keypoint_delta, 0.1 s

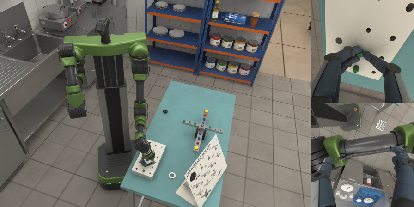R -470 932 1251, 0 100 0, 16 0 -99, 126, tips 0 -75 146, 12 74 147, -12 74 147. L -16 1548 1028, -11 99 2, 98 11 -17, 4, tips 0 10 144, 12 -10 146, -12 -11 146. Base. Camera 2451, 2 68 74, 100 -3 0

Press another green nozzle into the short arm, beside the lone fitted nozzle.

R500500500500500500500500500 L499495500496499501505500499t500484492i500513495m500513495 B500500500
